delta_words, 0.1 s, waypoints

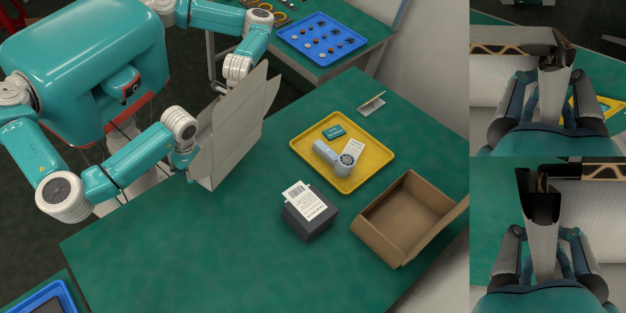R -125 807 526, 2 100 1, 99 -2 15, 12, tips 0 -16 121, 9 0 119, 0 10 118, -16 0 121. L 11 806 720, 1 100 -1, -17 1 98, 13, tips 0 14 121, 11 0 120, 0 -12 119, -13 0 121. Base. Camera 941, 0 81 59, 100 0 0

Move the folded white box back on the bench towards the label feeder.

R tipaway 0 close 12t500511494i487501491m501488491r517501491 L near 2 tipaway 0 close 13t500490495i484500489m500511493r518500489 B571506302
